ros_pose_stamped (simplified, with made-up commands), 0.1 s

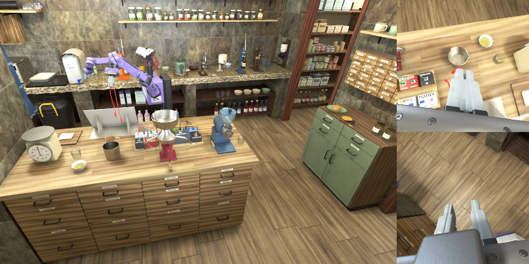R 666 -229 353, 34 -42 -84, -77 -64 1, 27. L 473 624 537, 32 50 -80, 84 -54 0, 2. Base. Camera 513 2333 1128, -34 -78 -53, -92 39 1
right_pose: {position: {x: 0.6655, y: -0.2291, z: 0.3531}, orientation: {x: 0.868, y: -0.406, z: 0.256, w: 0.124}}
right_gripper: {position: 0.0267}
left_pose: {position: {x: 0.4729, y: 0.6238, z: 0.5370}, orientation: {x: -0.832, y: -0.457, z: -0.274, w: 0.151}}
left_gripper: {position: 0.0025}
base: {forward: 0.0000, left: 0.0000, turn_left: 0.000}

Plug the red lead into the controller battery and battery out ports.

left_pose: {position: {x: 0.4729, y: 0.6238, z: 0.5372}, orientation: {x: -0.832, y: -0.457, z: -0.274, w: 0.151}}
left_gripper: {position: 0.0000}
base: {forward: 0.0000, left: 0.0000, turn_left: 0.016}
